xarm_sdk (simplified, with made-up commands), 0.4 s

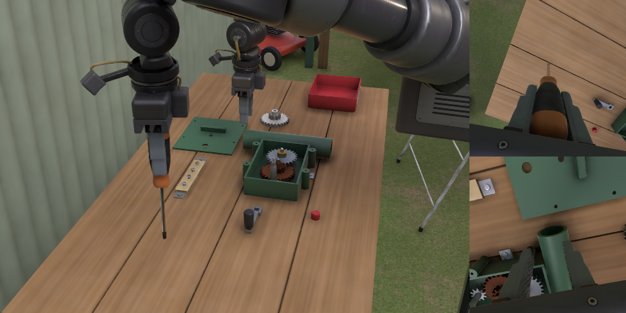R 507 -185 100, 1 0 -100, 9 -100 0, 38. L 451 390 293, 0 0 -100, 30 -95 0, 29. Base. Camera 98 1060 721, 29 -82 -49, -94 -33 -1
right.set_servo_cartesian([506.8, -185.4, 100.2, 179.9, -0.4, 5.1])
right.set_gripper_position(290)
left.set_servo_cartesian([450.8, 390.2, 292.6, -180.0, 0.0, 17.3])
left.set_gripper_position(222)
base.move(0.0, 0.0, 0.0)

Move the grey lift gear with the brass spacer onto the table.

right.set_servo_cartesian([419.6, -137.1, 92.0, 180.0, 0.0, 5.1])
left.set_servo_cartesian([450.8, 390.5, 293.1, -180.0, 0.0, 17.3])
left.set_gripper_position(3)
